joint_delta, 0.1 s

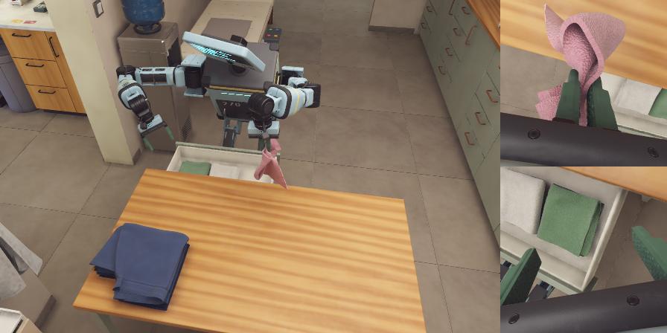R joints 129 83 -91 122 -72 74 -172, 431 -324 910, 12 41 -90, 51 -81 -29, 98. L joints 148 19 -94 56 -77 112 -142, 612 198 1099, 0 11 -99, 2 -99 -11, 9. Torso joints 331. Base. Camera 1671 326 2033, -71 -13 -69, -17 98 0

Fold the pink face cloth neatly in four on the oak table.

L510516487500478518463496 B500500500
